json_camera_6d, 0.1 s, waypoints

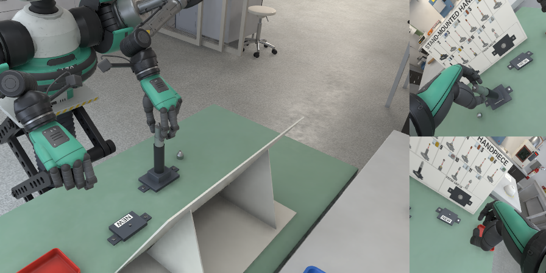R -253 96 742, 0 82 57, 77 37 -53, 11, tips 17 28 106, 17 66 107, 7 44 74, -10 40 66, -21 40 59. L -114 -12 920, -7 84 54, -72 -41 56, 29, tips 14 -25 125, 24 -68 125, 6 -68 125, -10 -42 57, -22 -41 52. Base. Camera 656, 6 -83 -55
{"right": {"position": [-0.253, 0.096, 0.742], "rotation": [0.643, -0.439, 0.628, 0.766, 0.368, -0.527], "gripper": 0.011, "thumb": [0.017, 0.028, 0.106], "index": [0.017, 0.066, 0.107], "middle": [0.007, 0.044, 0.074], "ring": [-0.010, 0.040, 0.066], "little": [-0.021, 0.040, 0.059]}, "left": {"position": [-0.114, -0.012, 0.920], "rotation": [-0.690, 0.350, -0.634, -0.721, -0.413, 0.557], "gripper": 0.029, "thumb": [0.014, -0.025, 0.125], "index": [0.024, -0.068, 0.125], "middle": [0.006, -0.068, 0.125], "ring": [-0.010, -0.042, 0.057], "little": [-0.022, -0.041, 0.052]}, "base": [0.000, 0.000, 0.000]}

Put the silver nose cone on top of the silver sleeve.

{"right": {"position": [-0.253, 0.095, 0.743], "rotation": [0.643, -0.439, 0.628, 0.766, 0.368, -0.527], "gripper": 0.010, "thumb": [0.017, 0.030, 0.105], "index": [0.017, 0.066, 0.107], "middle": [0.007, 0.044, 0.074], "ring": [-0.010, 0.040, 0.066], "little": [-0.021, 0.040, 0.059]}, "left": {"position": [-0.114, -0.012, 0.921], "rotation": [-0.694, 0.348, -0.630, -0.716, -0.421, 0.556], "gripper": 0.031, "thumb": [0.015, -0.024, 0.125], "index": [0.024, -0.069, 0.125], "middle": [0.006, -0.070, 0.125], "ring": [-0.010, -0.040, 0.062], "little": [-0.021, -0.040, 0.057]}, "base": [0.000, 0.000, 0.000]}
